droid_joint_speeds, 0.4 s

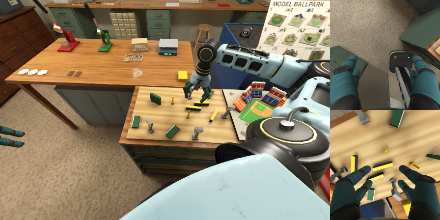R joints 62 87 -64 113 91 -88 -8, 396 -392 139, -1 5 -100, 83 56 2, 59, tips 18 -38 131, 19 38 131, -19 38 131, -19 -38 131. L joints 72 58 -50 101 -95 115 -51, 467 306 248, 0 0 -100, 0 -100 0, 112, tips 19 66 131, 19 -66 131, -19 -66 131, -19 66 131. Torso joints 687. Base. Head -32 53. Camera 116 -40 580, 51 -32 -80, -53 -85 0

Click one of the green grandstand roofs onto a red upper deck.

[0.19, -0.90, -0.15, -0.11, -0.29, -0.26, 0.34, 0.47, 0.000, 0.000, 0.000, 0.000, 0.000, 0.000, 0.000, 0.000, 0.000, 0.000, 0.000, 0.000, 0.00, 0.00, 0.00, 0.00, 0.00, 0.00, 0.00, 0.00, 0.000, 0.000, 0.000, 0.000, 0.000, 0.000, 0.000, 0.000, 0.000, 0.000, 0.000, 0.000, -0.002, 0.000, 0.000, 0.000, 0.00, 0.00]
